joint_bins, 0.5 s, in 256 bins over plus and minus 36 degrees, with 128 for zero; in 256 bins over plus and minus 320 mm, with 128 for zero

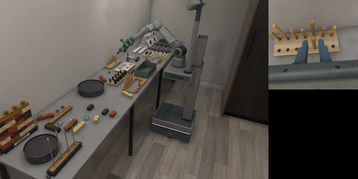R joints 19 50 42 91 -99 29 -95, 776 83 158, 71 -1 -70, -1 -100 0, 22. Torso joints 520. Base. Camera -290 2146 980, 33 -80 -50, -92 -39 3

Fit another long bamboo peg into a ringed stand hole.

118 165 120 102 96 126 144 51 128 128 128 128
